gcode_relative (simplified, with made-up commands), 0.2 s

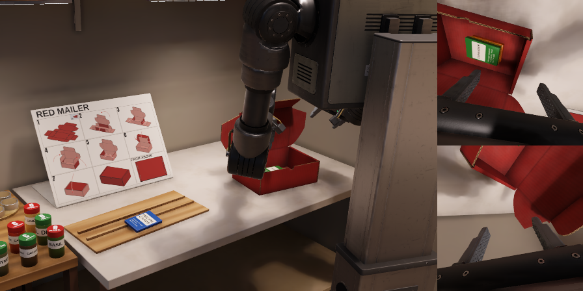R 515 -160 221, 75 6 -66, 28 87 40, 76. L 492 97 138, 30 -6 -95, -23 96 -13, 102. Base. Camera -1029 741 741, 89 -30 -34, -31 -95 5

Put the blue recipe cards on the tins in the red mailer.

T2 G91 G1 X-19.5 Y42.9 Z0.2 A-1.3 B0.1 C0.9 S110.0
